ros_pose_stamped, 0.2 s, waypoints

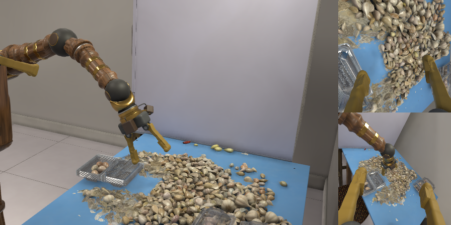R 449 -87 367, 70 63 -33, 71 -68 21, 100. L 705 106 110, 52 3 -85, 85 4 52, 100. Camera 1131 -857 589, -34 89 -31, 93 38 5
right_pose: {position: {x: 0.4489, y: -0.0872, z: 0.3666}, orientation: {x: -0.725, y: -0.375, z: -0.559, w: 0.147}}
right_gripper: {position: 0.1000}
left_pose: {position: {x: 0.7054, y: 0.1058, z: 0.1097}, orientation: {x: 0.663, y: 0.697, z: 0.199, w: 0.186}}
left_gripper: {position: 0.0999}

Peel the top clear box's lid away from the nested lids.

right_pose: {position: {x: 0.4491, y: -0.0879, z: 0.3664}, orientation: {x: -0.725, y: -0.375, z: -0.559, w: 0.147}}
left_pose: {position: {x: 0.6899, y: 0.1048, z: 0.1297}, orientation: {x: 0.662, y: 0.696, z: 0.204, w: 0.191}}
left_gripper: {position: 0.1000}
